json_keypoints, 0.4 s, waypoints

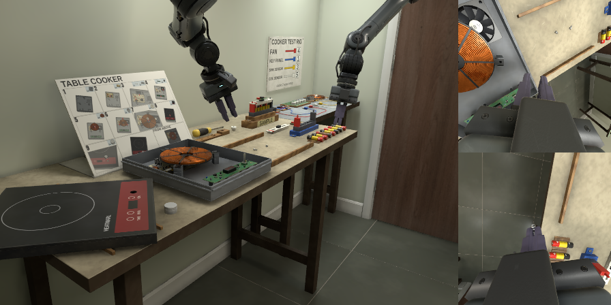R 269 -258 902, -1 26 -97, 87 47 12, 3. L 402 156 963, -3 -44 -90, -37 -83 42, 18. Base. Camera -396 927 1195, 68 -66 -30, -69 -72 2
{"right": {"points": [270.3, -288.7, 1017.9, 259.6, -262.8, 900.7, 279.3, -252.2, 903.4]}, "left": {"points": [406.2, 209.4, 1070.6, 395.1, 140.5, 971.2, 409.2, 172.0, 955.0]}, "base": [0.0, 0.0, 0.000]}

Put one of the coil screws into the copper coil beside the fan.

{"right": {"points": [294.8, -173.6, 1014.2, 284.8, -128.0, 903.2, 303.7, -122.1, 905.7]}, "left": {"points": [348.5, 243.0, 1049.2, 346.7, 158.9, 961.6, 347.4, 190.1, 939.8]}, "base": [0.0, 0.1, 0.000]}
